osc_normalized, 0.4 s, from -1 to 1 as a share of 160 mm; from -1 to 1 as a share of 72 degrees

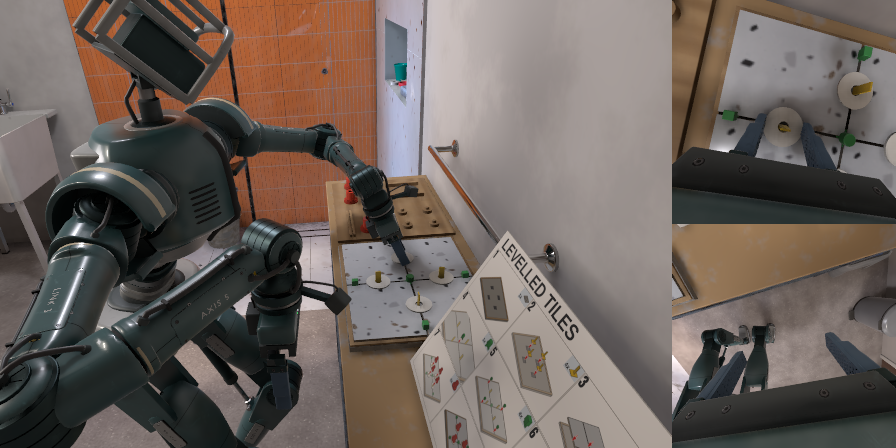R 320 -286 128, -1 0 -100, 16 -99 0, 110. L 476 198 39, 39 8 -92, 20 -98 0, 49. Base. Camera 494 -786 635, -16 87 -46, 99 15 -5

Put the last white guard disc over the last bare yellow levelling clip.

[0.000, 0.000, 0.000, 0.000, 0.000, 0.000, -1.00, 0.005, -0.002, -0.002, 0.000, 0.000, 0.000, 0.22, 0.000, 0.000, 0.000]
